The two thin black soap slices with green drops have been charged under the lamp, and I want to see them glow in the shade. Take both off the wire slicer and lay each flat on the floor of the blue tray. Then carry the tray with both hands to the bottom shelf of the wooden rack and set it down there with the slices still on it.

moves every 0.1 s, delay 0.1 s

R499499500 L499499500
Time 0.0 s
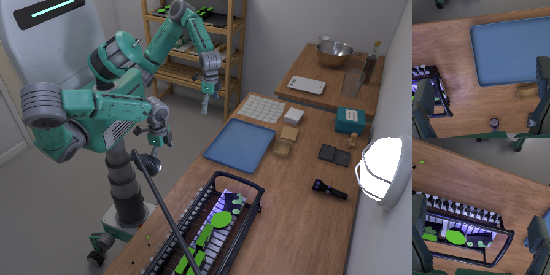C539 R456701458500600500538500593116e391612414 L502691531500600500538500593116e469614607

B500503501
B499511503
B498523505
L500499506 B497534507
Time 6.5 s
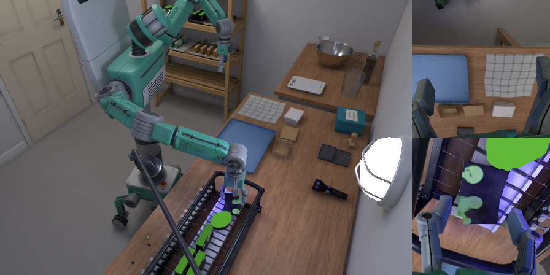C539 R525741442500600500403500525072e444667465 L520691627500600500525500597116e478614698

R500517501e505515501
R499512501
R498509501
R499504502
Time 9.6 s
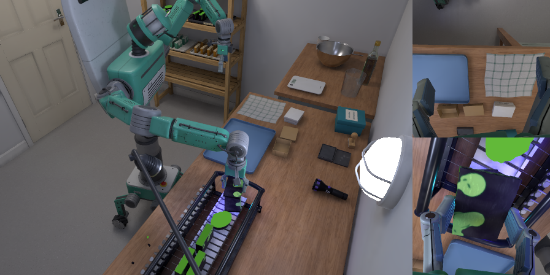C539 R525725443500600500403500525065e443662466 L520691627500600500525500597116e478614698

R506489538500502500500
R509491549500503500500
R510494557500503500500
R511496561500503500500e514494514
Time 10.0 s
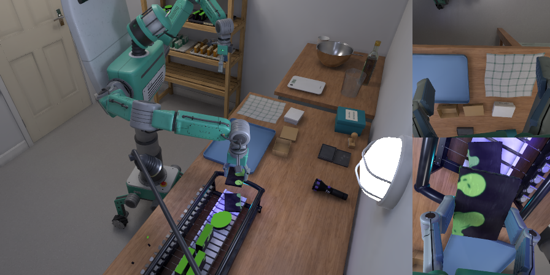C539 R528722458500600500404500527065e444657469 L520691627500600500525500597116e478614698

R511497561500503500500
R511498560500503500500
R511498560501503500500
R511498560501503500500
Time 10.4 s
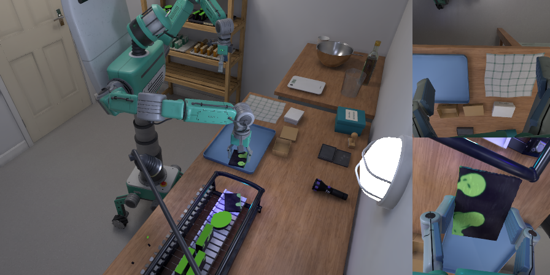C539 R533722483500600499405500532065e449652476 L520691627500600500525500597116e478614698

R511498560500503499500e522498526
R511498560500503499500e522500528
R511500560500503500500e523502531
R511503560500503500500
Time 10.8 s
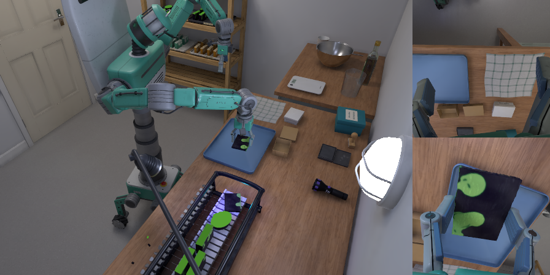C539 R539722512500600500407500537065e460650490 L520691627500600500525500597116e478614698

R510509558500503500500
R510518555501503500500
R510526552501504499500
R509532549500504499500e522524533
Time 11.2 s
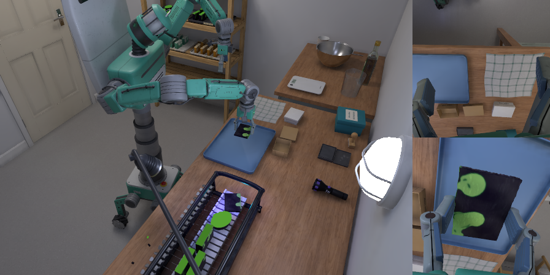C539 R544728537499600500409500541065e469653505 L520691627500600500525500597116e478614698

R508535546500503499500
R507536543501503499500
R507535539500503499500
R504534526
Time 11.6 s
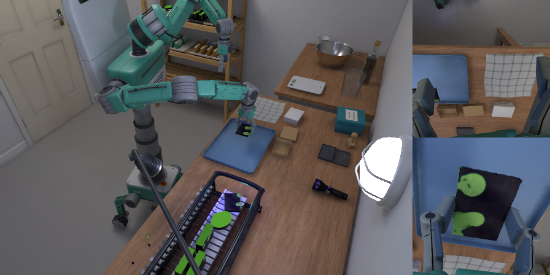C539 R547742554500600500411500545065e476661516 L520691627500600500525500597116e478614698

R501533513
R499526503
R498518499
R499511498
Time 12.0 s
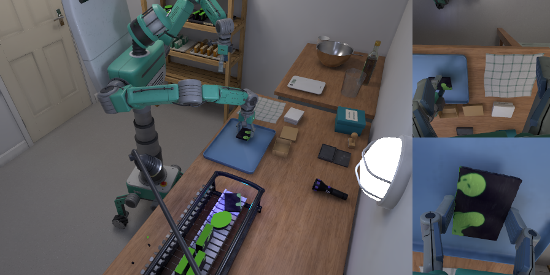C539 R549756563500600499411500546065e479670524 L520691628500600500525500597116e478614698

R499508499500500500512 L498498499
R498504499
R498500499
hold
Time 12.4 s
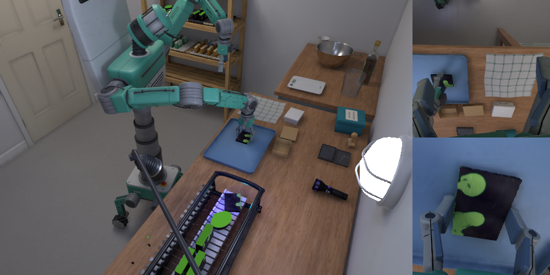C539 R549761562500600499411500547071e480673525 L520691627500600500525500597116e478614698

hold
hold
hold
hold
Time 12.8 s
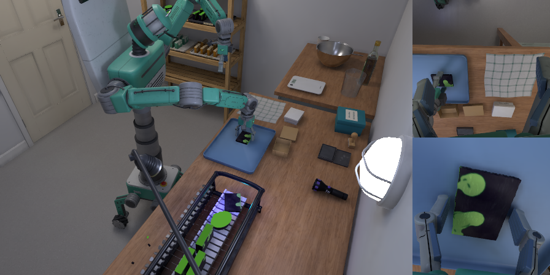C539 R549761562500600499411500547077e480672525 L520691627500600500525500597116e478614698

R498499498
R498499497
hold
hold
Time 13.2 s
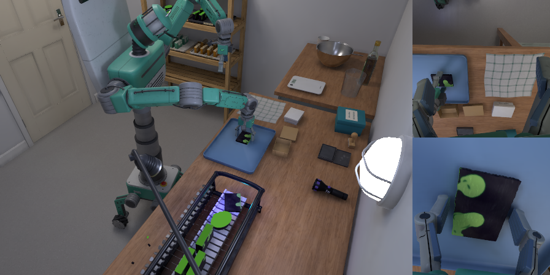C539 R549761562500600499411500546077e480672524 L520691627500600500525500597116e478614698

hold
R498492498
R498484497501499500500e500499495
R498471496501497500500
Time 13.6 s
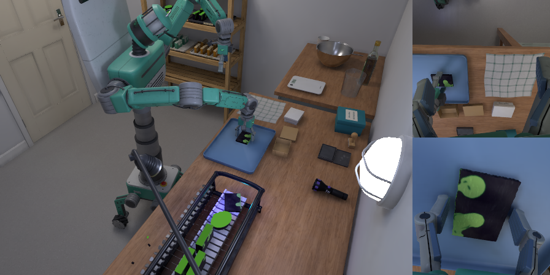C539 R549759561500600499411500546077e479671523 L520691627500600500525500597116e478614698

R496462493500496500500
R495455484500495500500
R492455472500495500500
R490463458500494500500e486481468
